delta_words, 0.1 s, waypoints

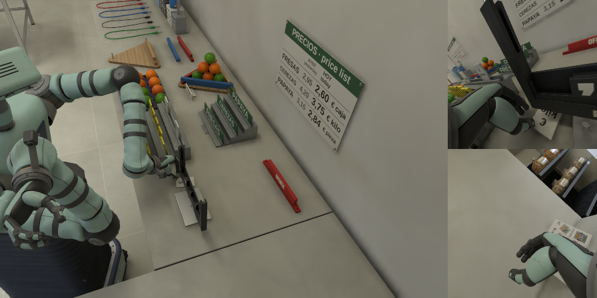R -251 455 277, 87 -11 -48, -48 5 -88, 24, tips 13 21 104, 18 57 105, 3 58 105. L -126 898 778, 40 92 1, -33 15 -93, 16, tips 13 -25 105, 18 -54 105, 3 -54 105. Base. Camera 922, 3 70 71, 100 -5 0

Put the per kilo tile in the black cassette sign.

R right 0 tipaway 0 close 1t500500501i500500501m500500500 L right 8 down 8 away 3 cw 1 close 1t499499500i500500500m500500500 B500500500
